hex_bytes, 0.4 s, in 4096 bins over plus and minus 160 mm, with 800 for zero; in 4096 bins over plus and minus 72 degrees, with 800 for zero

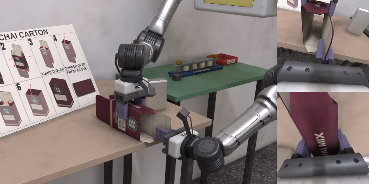R -9 408 1041, 1 100 2, -73 2 -68, 59. L 82 450 981, -69 -1 73, 73 -4 68, 1. Base. Camera 1277, 1 31 95, 100 -4 0

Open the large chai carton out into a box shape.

7FF8048028008008006FC800800800800800800FF4800800800
